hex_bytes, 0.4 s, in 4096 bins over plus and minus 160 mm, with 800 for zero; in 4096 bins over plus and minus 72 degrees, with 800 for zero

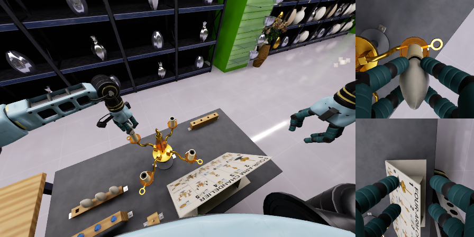R 423 336 223, 0 100 0, 44 0 -90, 33, tips 18 -25 131, 19 24 131, -19 24 131, -19 -24 131. L -228 454 323, 2 100 0, -84 2 54, 11, tips 19 13 131, 19 -14 131, -19 -14 131, -19 13 131. Base. Head -10 50. Camera 736, 0 77 64, 100 0 0

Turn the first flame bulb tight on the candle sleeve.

800800800800800800B3F8008008008008008008008008008008008008078007FD8107FEA13FFF8007DD7EE80083B7E98008317EC8007C87E2800800800800800
